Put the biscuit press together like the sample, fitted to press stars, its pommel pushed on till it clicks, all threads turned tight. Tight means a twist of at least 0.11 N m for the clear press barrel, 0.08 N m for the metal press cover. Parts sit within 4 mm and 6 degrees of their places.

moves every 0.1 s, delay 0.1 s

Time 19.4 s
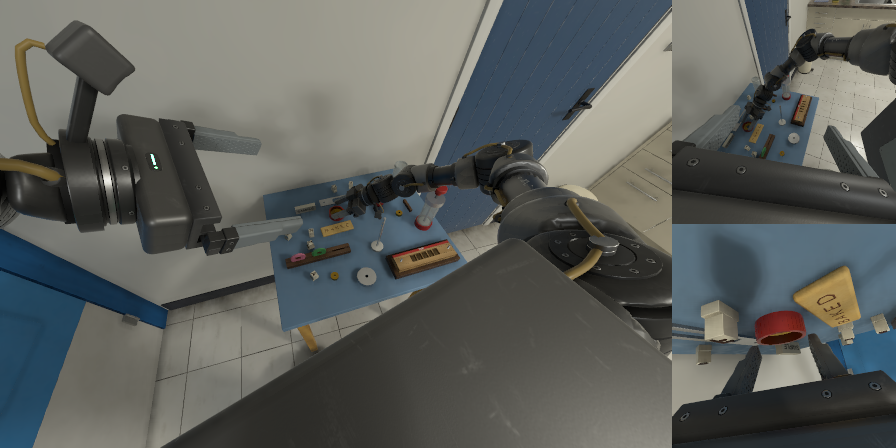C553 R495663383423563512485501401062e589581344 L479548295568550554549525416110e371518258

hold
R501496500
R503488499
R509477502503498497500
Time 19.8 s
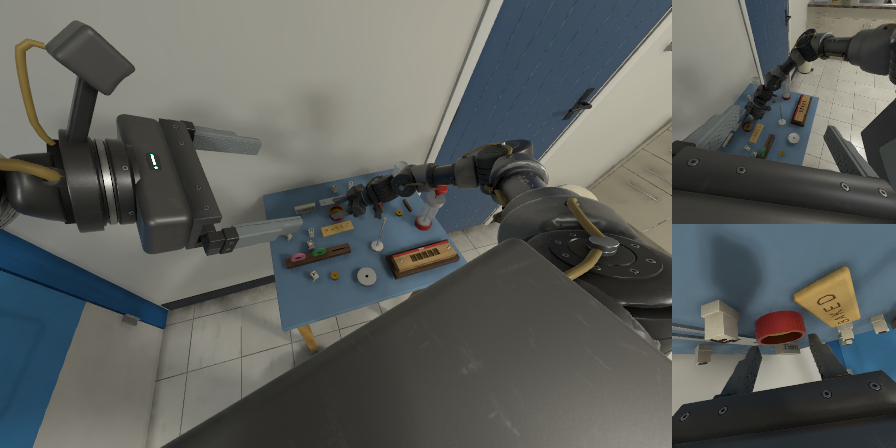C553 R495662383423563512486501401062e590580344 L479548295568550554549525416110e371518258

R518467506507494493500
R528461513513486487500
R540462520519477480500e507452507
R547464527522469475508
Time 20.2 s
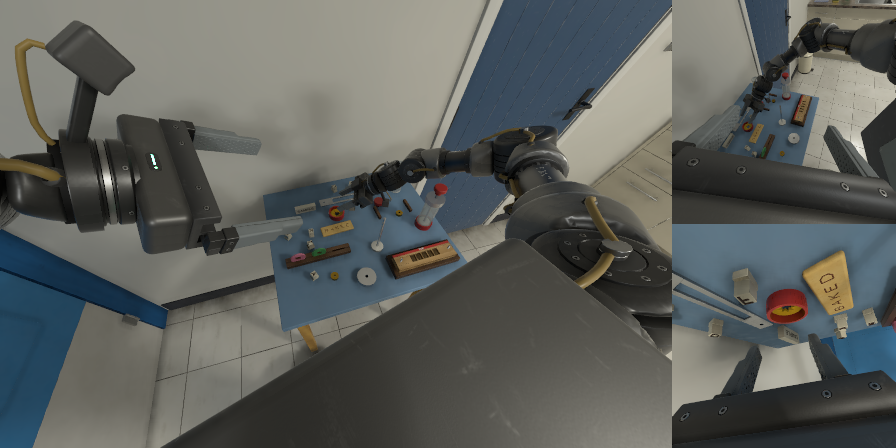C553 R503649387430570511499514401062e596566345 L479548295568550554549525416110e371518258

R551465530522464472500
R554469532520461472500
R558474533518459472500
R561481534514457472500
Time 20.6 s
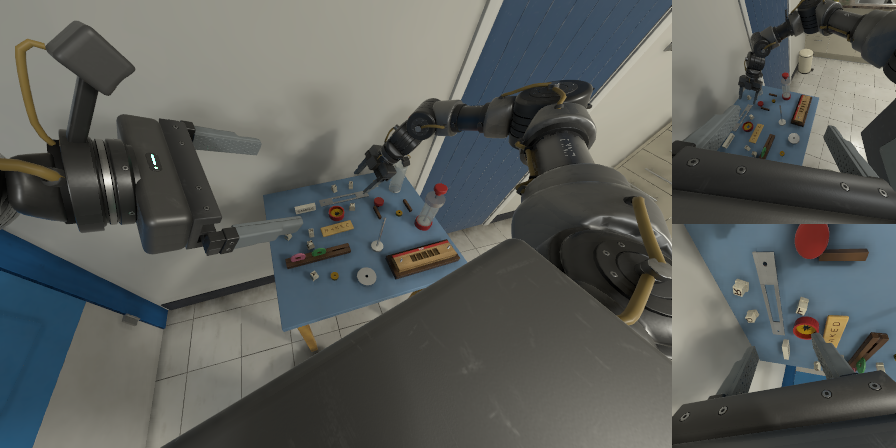C553 R524637399455589506553532421070e591549349 L479548295568550554549525416110e371518258

R562486536511456473500e457477515
R559491535507458475500e450492515
R555497532504462478500e447506514
R544499525501469482500e447513513
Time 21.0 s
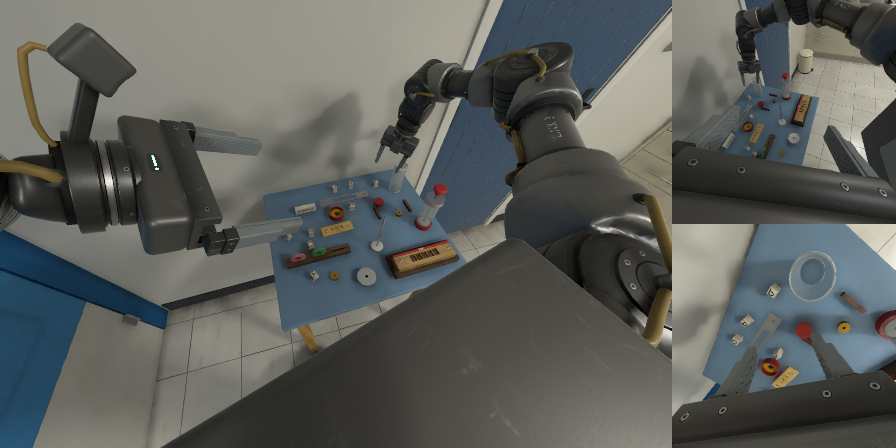C553 R548631412485599502594515469070e573543354 L479547295568550554549525416110e371518258

R530499517500478487500e455515509
R516500509500488492500
R507500504500495496500
R502500502500498499500
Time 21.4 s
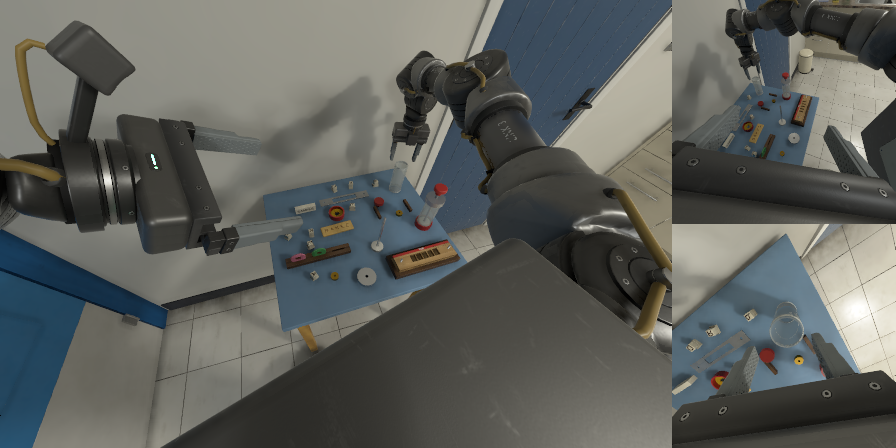C553 R559632418500600500600500495070e561548356 L479548295568550554549525416110e371518258

hold
hold
R500507501
R501515502
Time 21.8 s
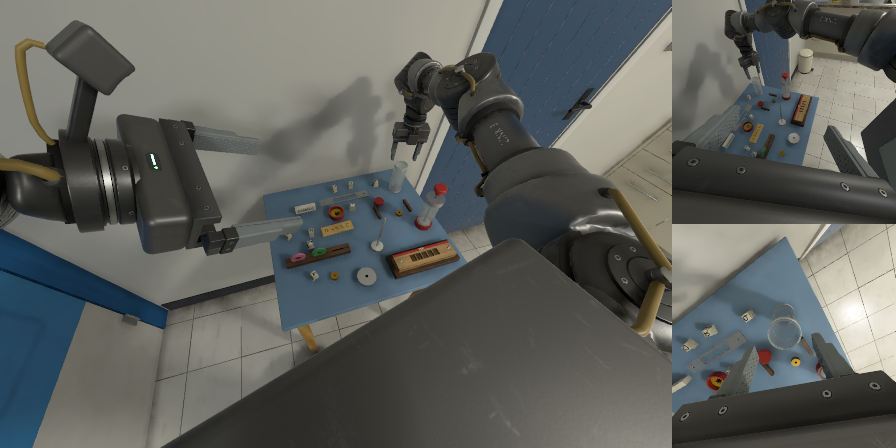C553 R559632419500600500600500496070e559549357 L479548295568550554549525416110e371518258

R502523502
R501525502
R501523501
R500518501
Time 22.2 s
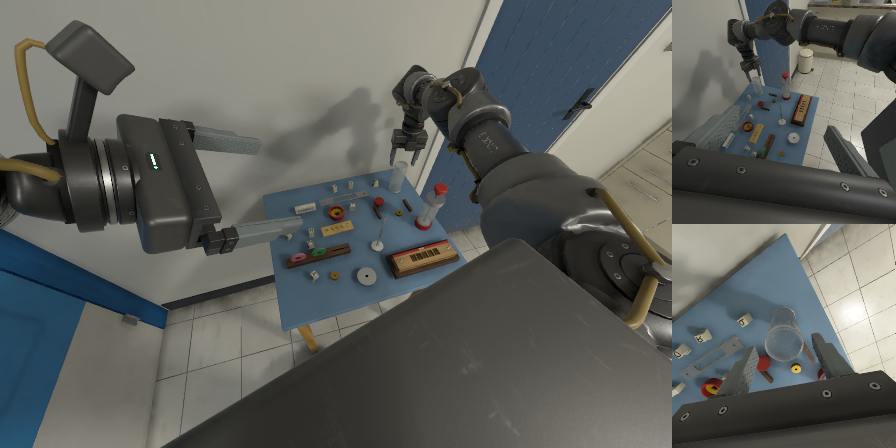C553 R559641419500600500600500496070e556557357 L479548295568550554549525416110e371518258

R500510500
hold
R500500500
hold
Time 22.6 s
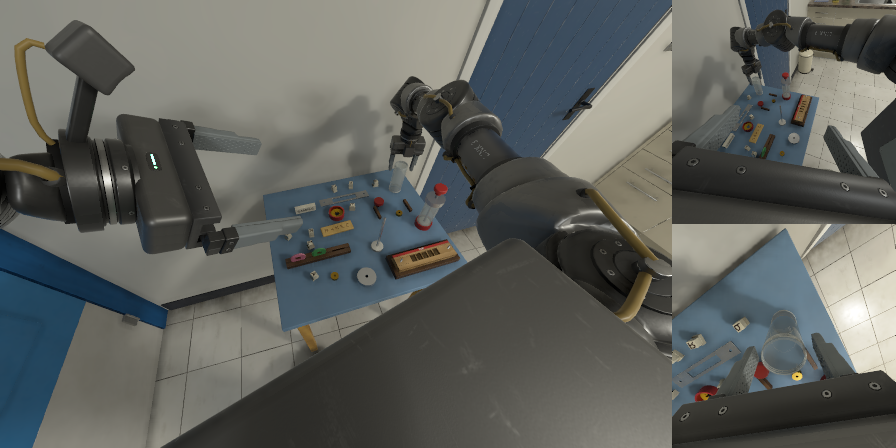C553 R559644420500600500600500496070e556559357 L479548295568550554549525416110e371518258

hold
R500500500500500500493
hold
hold
R500499500500500500493
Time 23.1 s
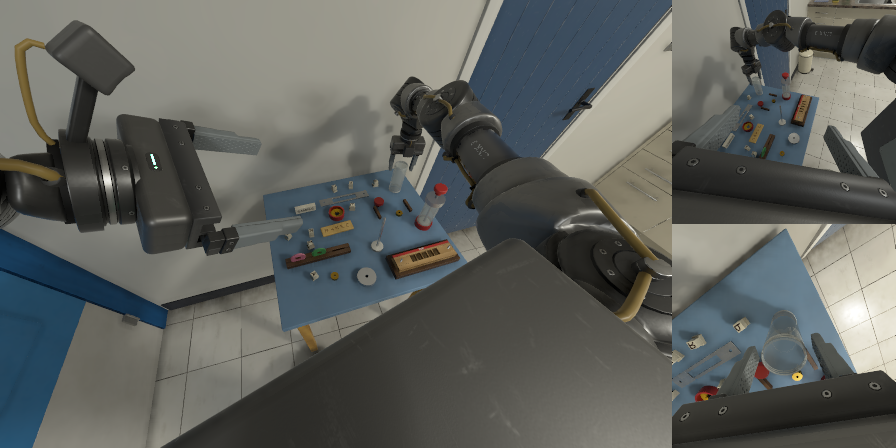C553 R559644420500600500600500496063e556559357 L479548295568550554549525416110e371518258

hold
R500500500500500500493
hold
R500500499500500500493
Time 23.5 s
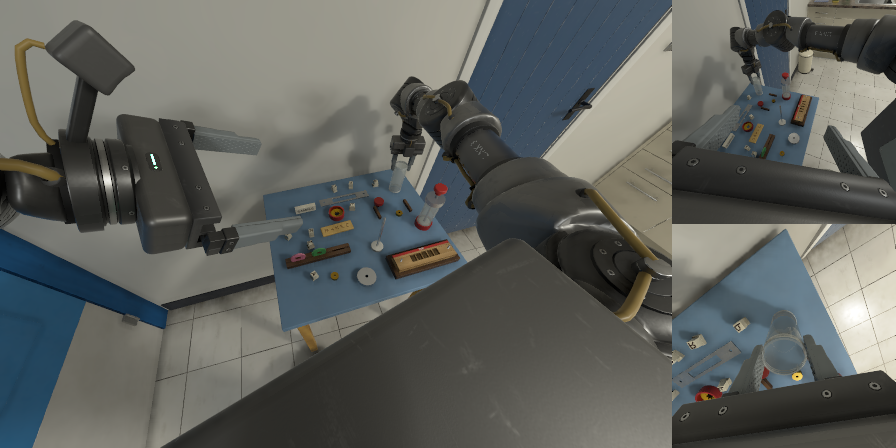C553 R559644420500600500600500496049e555559357 L479548295568550554549525416110e371518258

hold
R500500500500500500493
R500500500500500500504
hold
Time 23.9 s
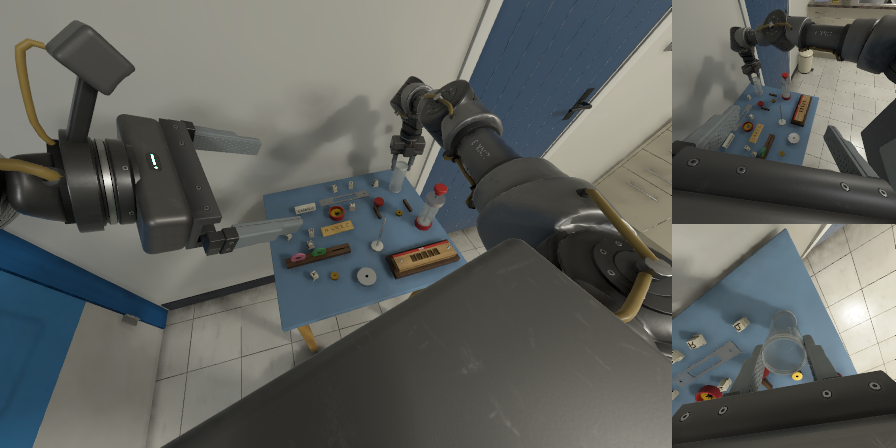C553 R559644420500600500600500496049e556559357 L479548295568550554549525416110e371518258

R500496500
R500489500
R500475500501495500500
R500460500501486500500
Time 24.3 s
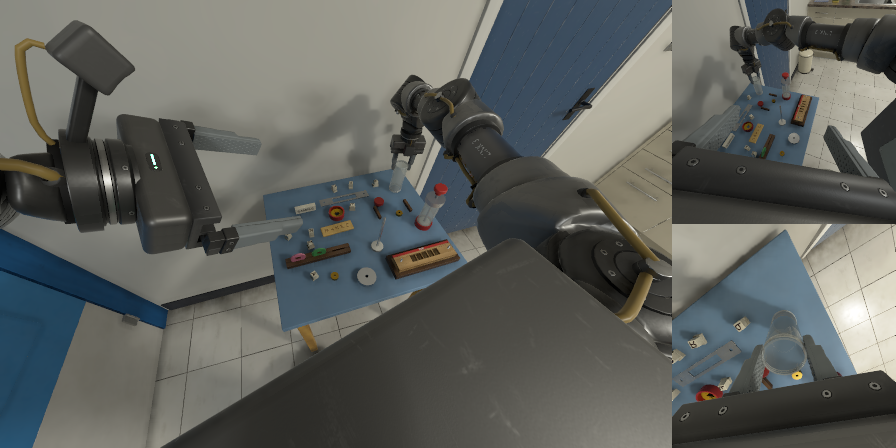C553 R559642420500600500600500497049e557555357 L479548295568550554549525416110e371518257

R495451496501474500500
R484452489502461500500e525454494
R470463480502454500500
R457476472502450500500e526470491
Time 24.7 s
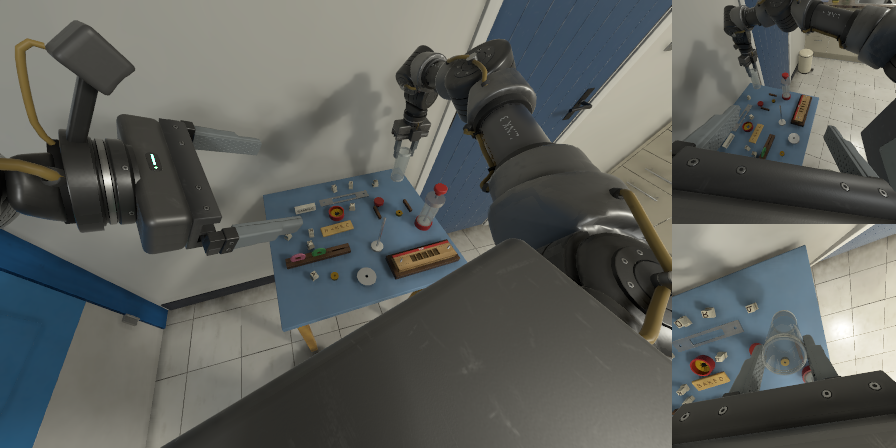C553 R555624417500600503593499537049e567538355 L479548295568550554549525416110e371518258

R449489467502451499500e517481493
R445496465502454499500e507485495
R444499465502455499500
R444500464502455499500
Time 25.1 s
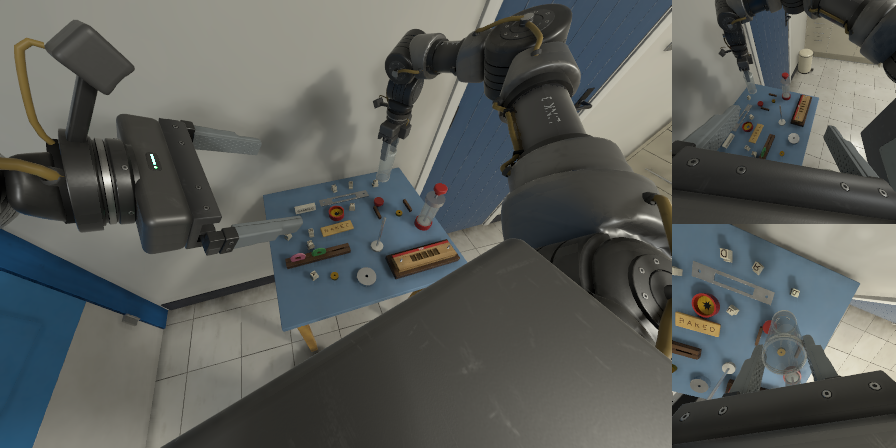C553 R535620404499600506551496586049e570531353 L479548295568550554549525416110e371518258

R444501463503455498500e485496502
R445501464503455498500e481499503
R447506466503454498500e476499503
R451514469503452497500
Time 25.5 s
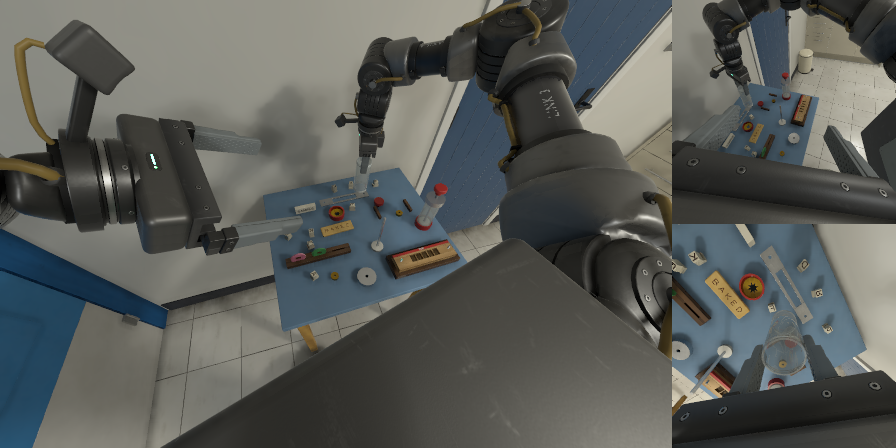C553 R514620390497600509490491599049e563529354 L479548295568550554549525416110e371518258

R460523474504453496500
R473529483504459497500
R485529491503469498500
R494523496502479499500
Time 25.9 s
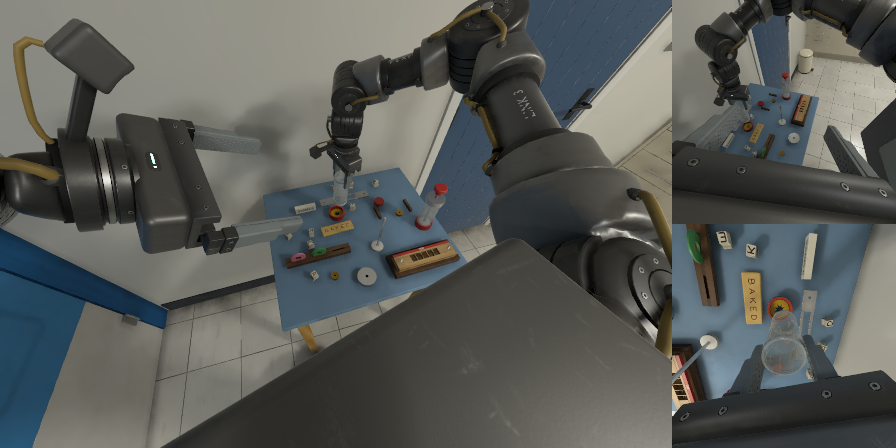C553 R500629381495599512435488575049e554532355 L479547295568550554549525416110e372518258

R499514499501488499500
R501507500
hold
hold
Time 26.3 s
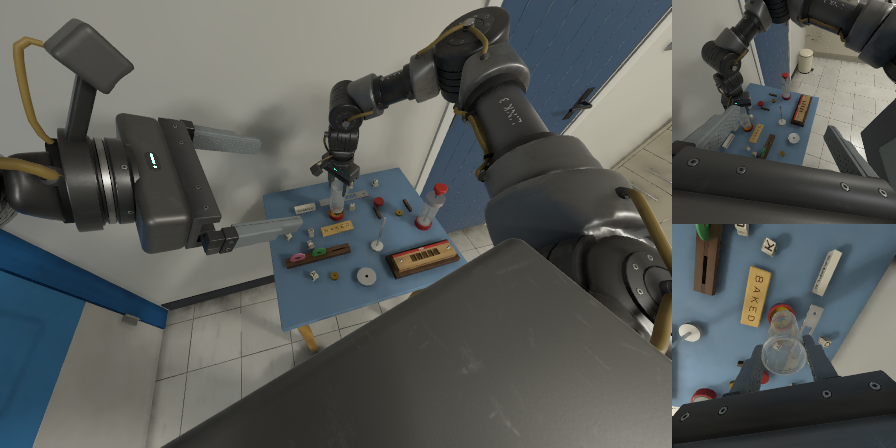C553 R498635380495599512424488564049e552534355 L479547295568550554549525416110e371518257

hold
R500506500
R499512500
R499512499
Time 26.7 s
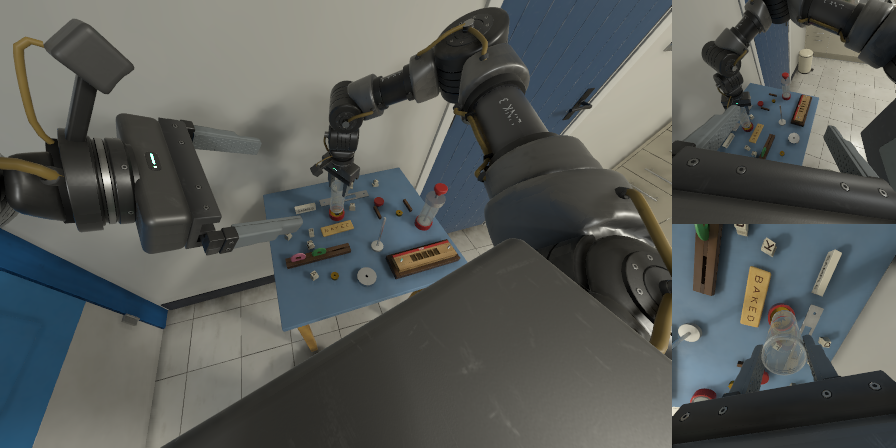C553 R498636381495599512424488564049e551536356 L479547295568550554549525416110e371518258

R499506499
R501502497
R502501496
R500500499496500499500
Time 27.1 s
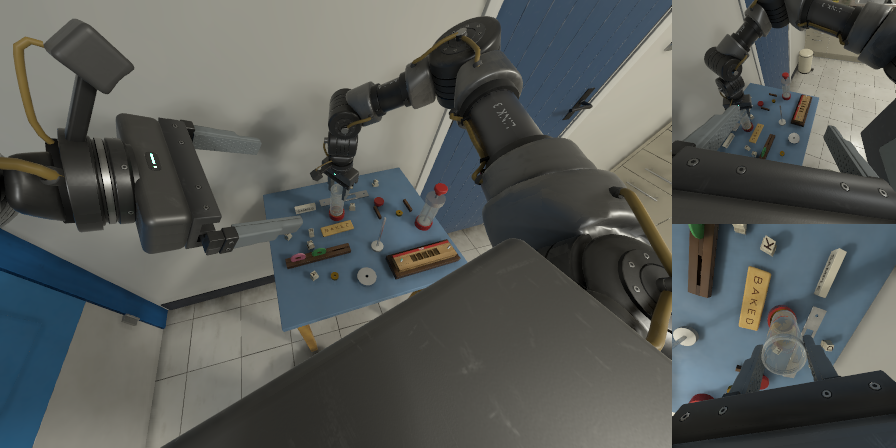C553 R498639380495599512424488564049e552537356 L479547295568550554549525416110e371518258

R497501505493500497500
R496504509491500496500
R496506509492500496500
R497505506
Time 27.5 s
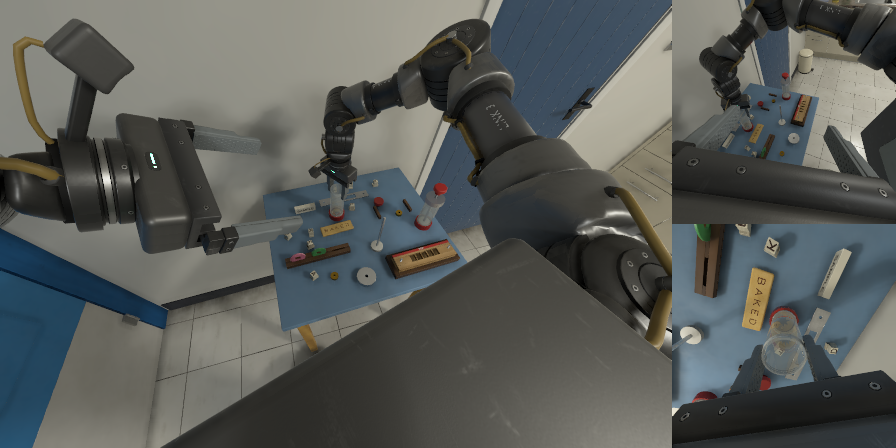C553 R497639382499600502424498565049e544539356 L479547295568550554549525416110e371518258

hold
hold
hold
hold
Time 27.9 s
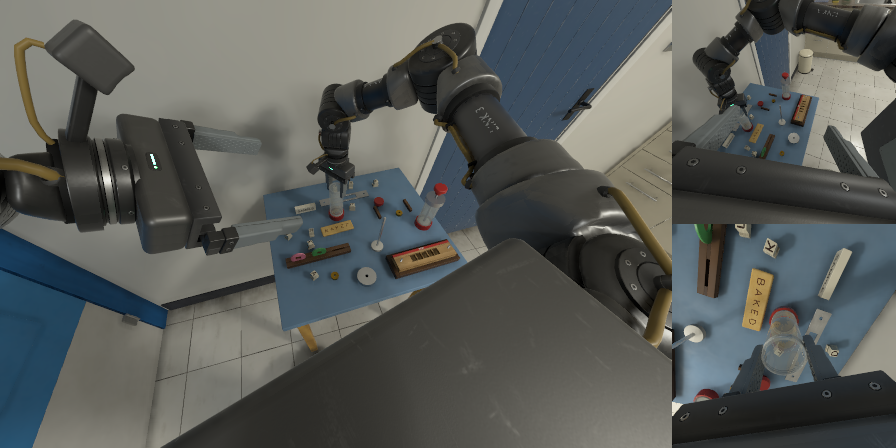C553 R497639383500600500424500565049e543539356 L479547295568550554549525416110e371518258

R501506500500516499500
R501507500500534500500
R501508500500551500500
R501508500500559500500
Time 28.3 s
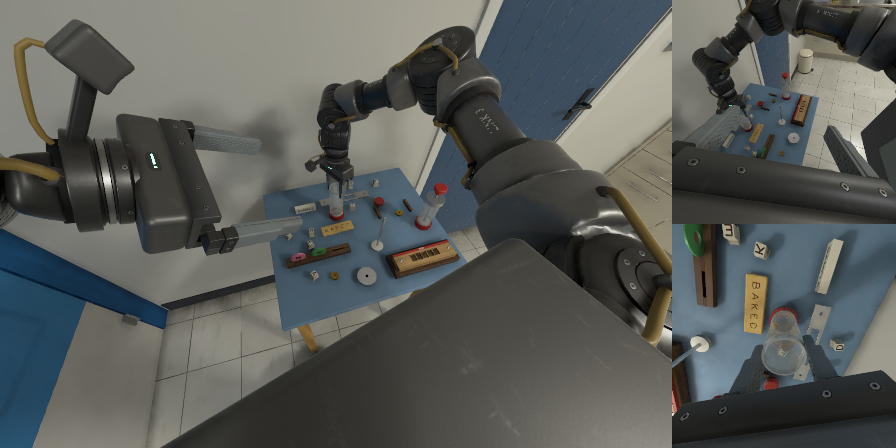C553 R497639383500600500446500584049e544542357 L479547296568550554549525416110e371518258

R501508500500564500500
R501508500500566500500
R501508499500565500500e504513501
R501508499500566500500e504515501
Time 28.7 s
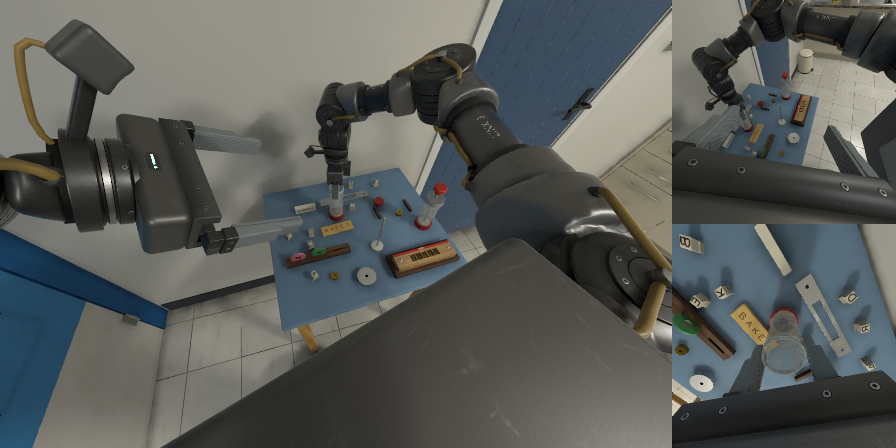C553 R497640384500600500530500595049e546547357 L479547296568550554549525416110e371518258

R501508499500565500500e503511501
R501508499500566500500e502509501
R501508499500566500500e501504501
R500508499500566501500e500503500 Le500500501
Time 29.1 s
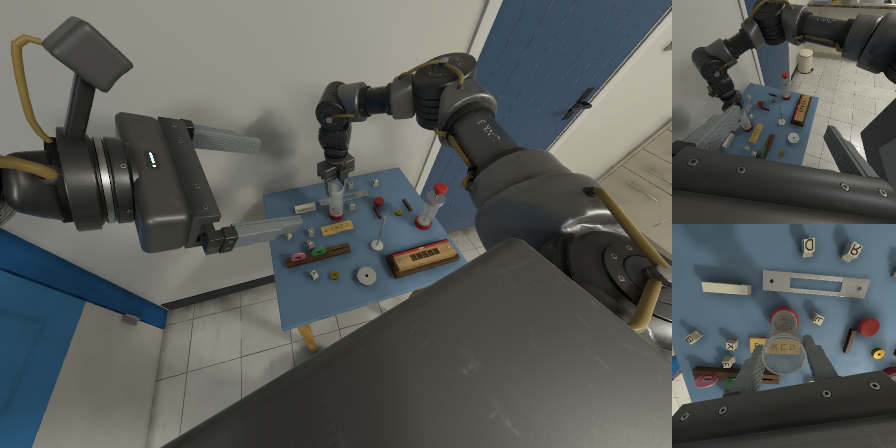C553 R497639384500600501593499537049e547548357 L479547296568550554549525416110e371518258

R500508499500565501500e501503500
R500508499500565501500e500503500 Le500499500
R500508499499566501500e500505500 Le501499499
R500508499499565501500e500505500 Le501500499
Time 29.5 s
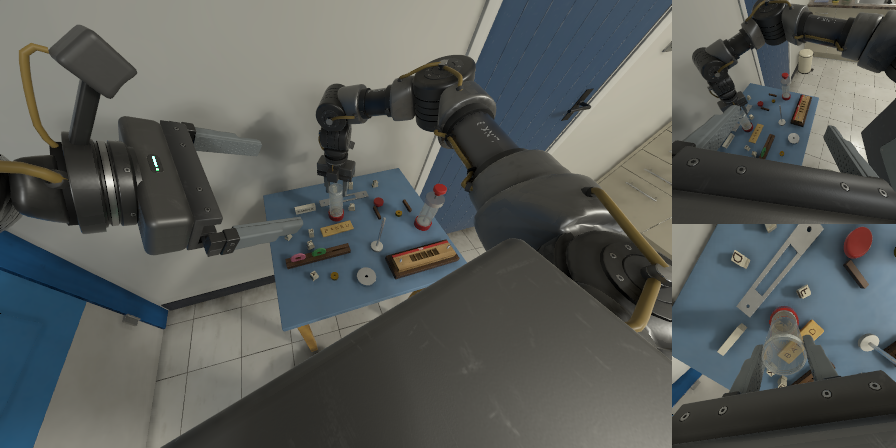C553 R497640384500600501587500450049e546549357 L479548296568550554549525416110e371519258

R500508499500565500500e501507501
R500508499500565500500e500505500
R500508499500565501500e501505500 Le500501500
R500508500500566501500e501502500
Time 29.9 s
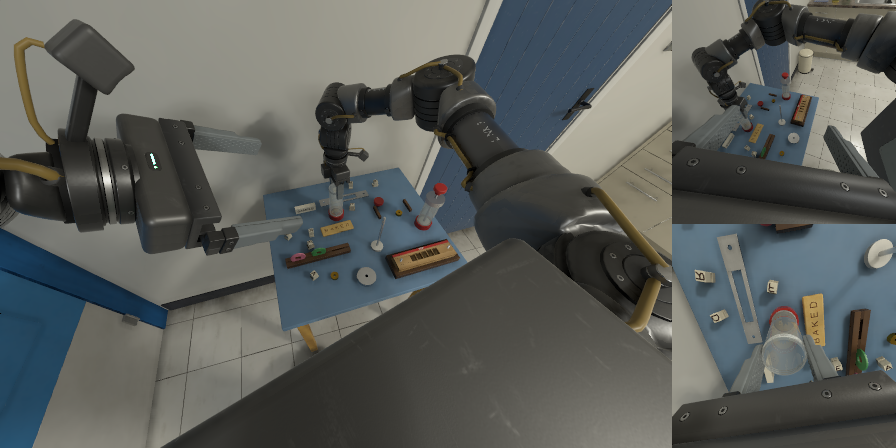C553 R497640383500600500516500401049e546548357 L479547295568550554549525416110e371518258

R500508500500565501500e500503500 Le501500501
R500508500500566501500e500504500 Le500500500
R499508500500566500500e501506500 Le500499499
R499507500500565500500e501506501
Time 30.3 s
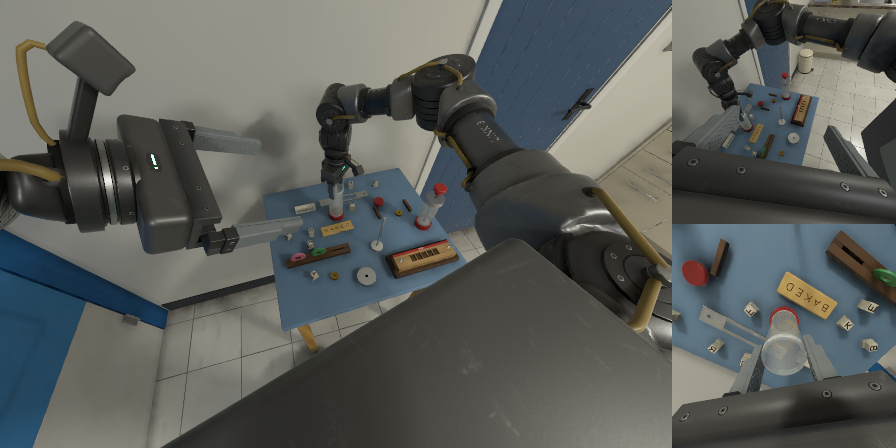C553 R497640383500600500433500425049e546549357 L479548296568550554549525416110e371518258

R500504500501558500500e502505500
R500502500500547500512e503505501
R500501501500528500500
hold
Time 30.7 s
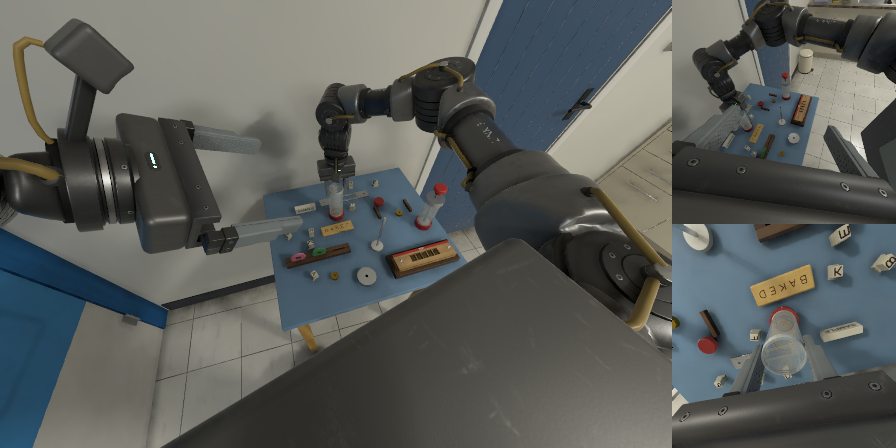C553 R497640383500600500401500489049e547550357 L479547295568550554549525416110e371518257

R500500500501503500500
hold
hold
hold
